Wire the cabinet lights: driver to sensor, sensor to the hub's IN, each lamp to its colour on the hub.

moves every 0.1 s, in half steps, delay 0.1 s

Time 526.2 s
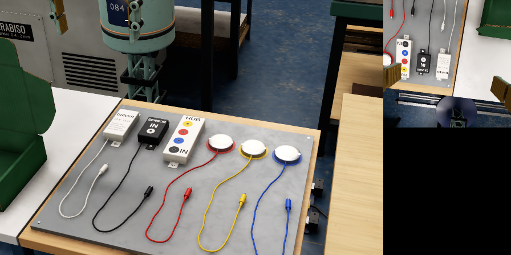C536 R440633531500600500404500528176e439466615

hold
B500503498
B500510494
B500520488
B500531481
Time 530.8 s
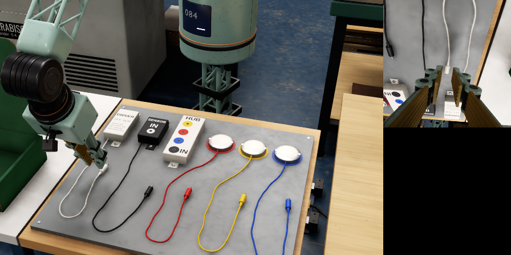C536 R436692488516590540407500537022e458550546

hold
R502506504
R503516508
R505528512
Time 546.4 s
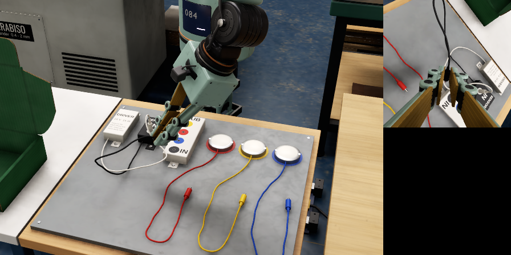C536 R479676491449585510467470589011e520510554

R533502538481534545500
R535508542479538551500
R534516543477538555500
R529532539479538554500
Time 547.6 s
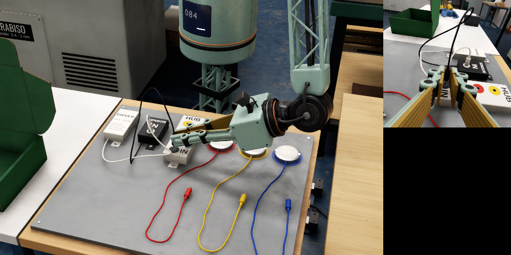C536 R489692508413542525528500596011e550552539

hold
hold
hold
hold
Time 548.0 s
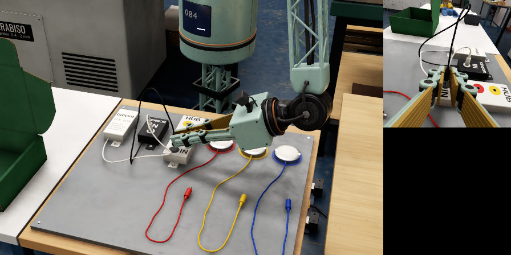C536 R489692508413543526528500596011e550551539

hold
R497504500
R496508502
R497508500
R500508500
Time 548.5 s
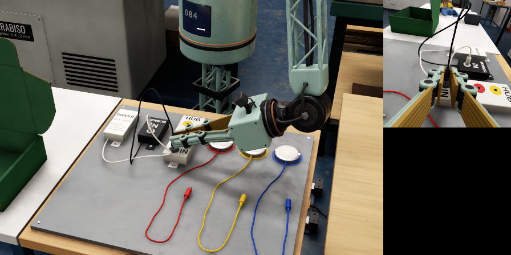C536 R489693508413542526528500596011e550552539

R500508500
R500510500
R500510500
R500510500
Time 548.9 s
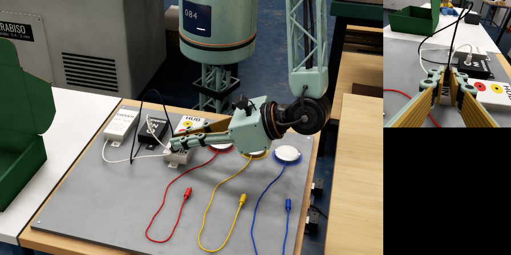C536 R489694508413542526529500596011e550553539

R499512501
R497514500
R497516500
R497518500
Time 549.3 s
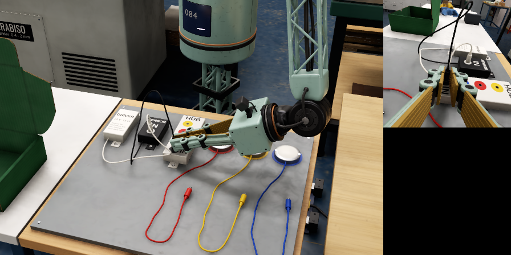C536 R489695508413541526528500596011e550555538

R496518502
R496516502
R496516502
hold
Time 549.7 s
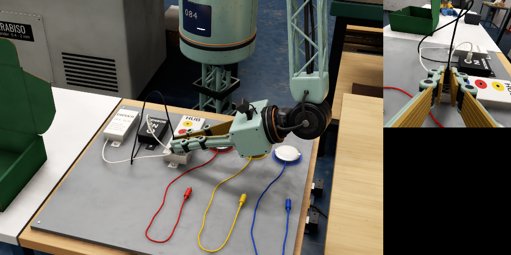C536 R489696508412541526528500596011e551556538

hold
R497506500
R497500500
R497498500
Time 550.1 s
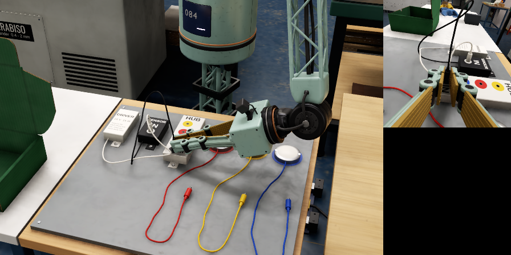C536 R489696508413541526528500596011e551556538

hold
hold
R500500500
hold
hold
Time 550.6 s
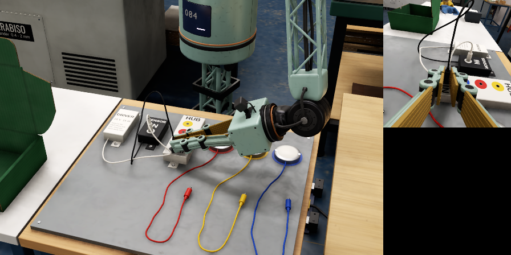C536 R489696508413543526528500596011e550554538

hold
R500500500500500500510
hold
hold
hold
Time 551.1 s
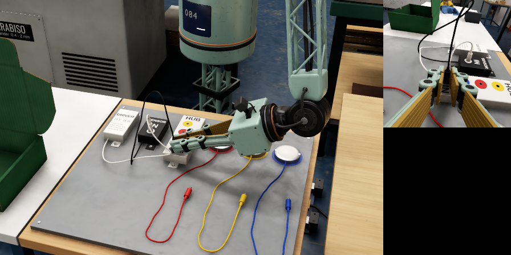C536 R489696508413543526528500596018e550555538

R503500500
R507496498
R517490493
R533482487
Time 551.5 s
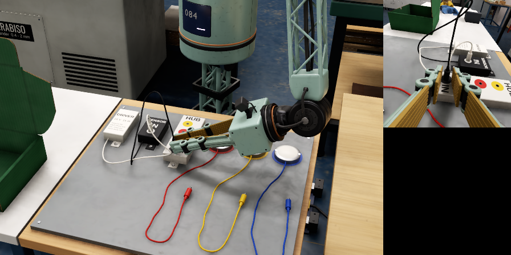C536 R490696508413543526528500596022e550554538

R549474482503496497500
R562468475508488485500
R568464472514478472500
R564462471520470459500
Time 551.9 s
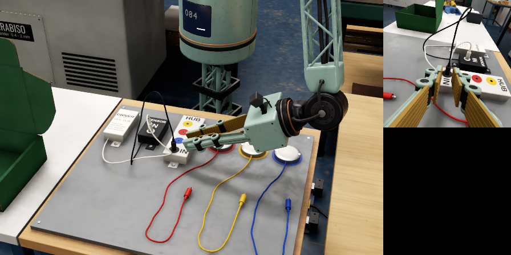C536 R499691504414546523524496597022e556550541

R549466469526464450500
R536470460525462448500
R527476452525462448500
R514484448523466451500
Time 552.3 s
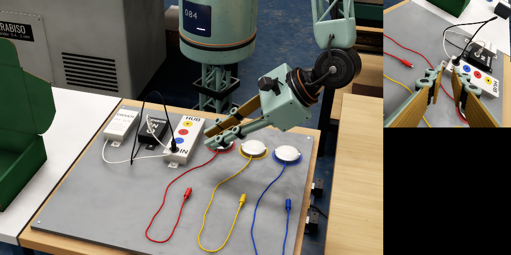C536 R511683497427567512494476597022e555528549

R503492446521470452500
R494496446520472456500
R489498447519472458500
R487500448518472459500
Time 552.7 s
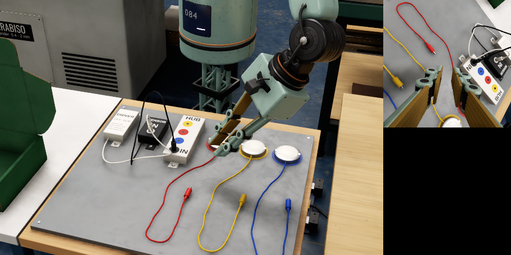C536 R513681486449585512462466586022e542518551

R482502449516472461500
R480506450516472461500
R477508450518472459500
R473512449516472458500
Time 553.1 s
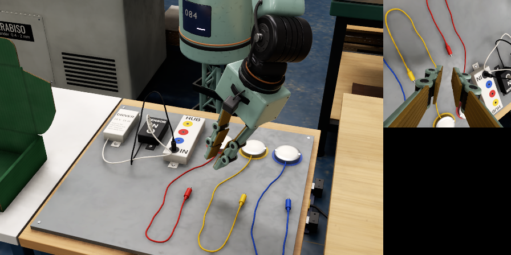C536 R511681475471594517437468571022e527521548

R469514451517470457500
R464518459518470459500
R458526465518472459500
R455532476518474462500
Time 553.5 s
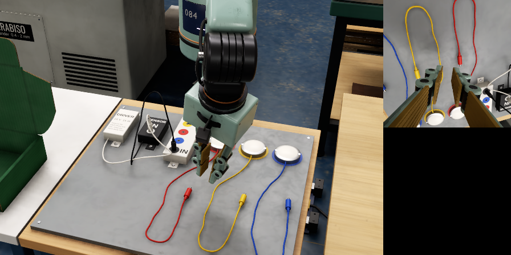C536 R505683465494596527416481550022e512536540

R449538494514478467500
R443542516511482472500
R455532524508488483500
R471522517
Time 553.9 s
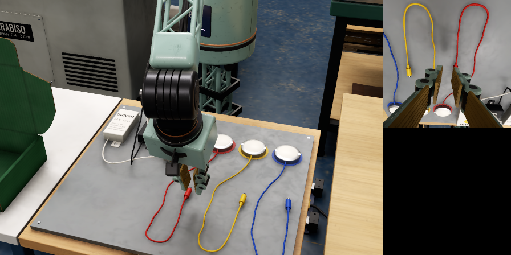C536 R495690463511592539406497533022e497557534

R489508512
hold
R499502501500500500500
hold
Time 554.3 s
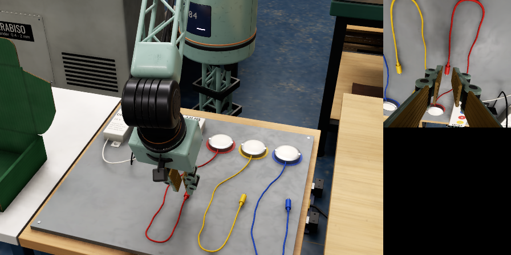C536 R491693466513591540405500531022e493559534

hold
R500506503
R500514506
R502526513
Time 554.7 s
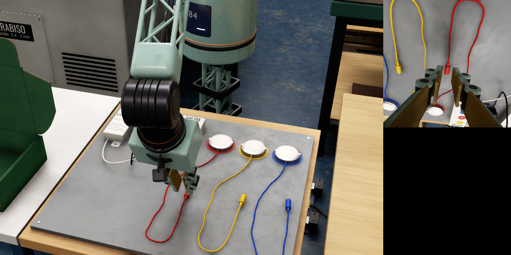C536 R491693466513591540405500531022e493559534

R504536517
R505538518
R505534515
R503522511
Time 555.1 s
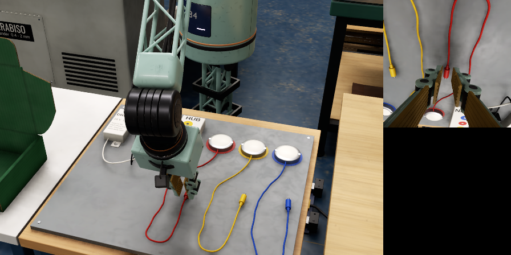C536 R492700469513590540405500531022e493560534

R502512504
hold
hold
R499504501500500500490
